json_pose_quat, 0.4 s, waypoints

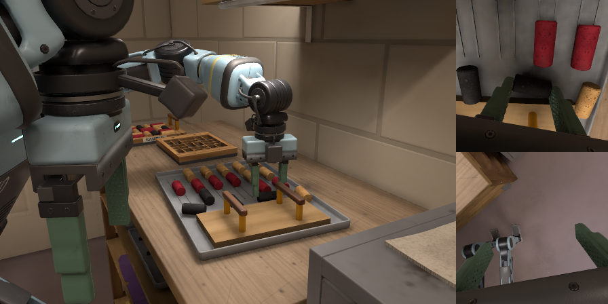R 403 -364 192, 0 0 -100, 0 -100 0, 110. L 616 121 33, 0 -1 -100, 99 15 0, 49. Base. Camera 509 -666 369, 2 95 -30, 100 -3 -2
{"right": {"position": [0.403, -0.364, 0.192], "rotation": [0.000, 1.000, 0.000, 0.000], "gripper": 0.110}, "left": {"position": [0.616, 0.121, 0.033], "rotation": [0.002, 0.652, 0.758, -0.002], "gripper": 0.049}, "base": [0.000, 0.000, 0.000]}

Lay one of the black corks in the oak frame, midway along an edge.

{"left": {"position": [0.616, 0.121, 0.043], "rotation": [0.001, 0.655, 0.755, -0.002], "gripper": 0.044}}
